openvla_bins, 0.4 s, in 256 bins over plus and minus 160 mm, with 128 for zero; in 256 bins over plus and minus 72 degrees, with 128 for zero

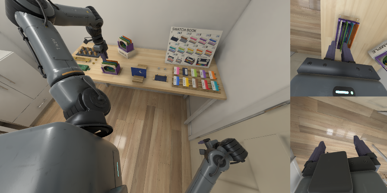R 360 330 574, 0 54 84, 25 81 -52, 94. L -316 -303 767, 0 54 84, 19 -83 53, 23. Base. Head 75 57. Camera 1461, 0 -54 -84

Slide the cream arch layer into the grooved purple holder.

128 128 128 128 128 128 255 129 114 107 128 128 128 249 128 128 128 128 128
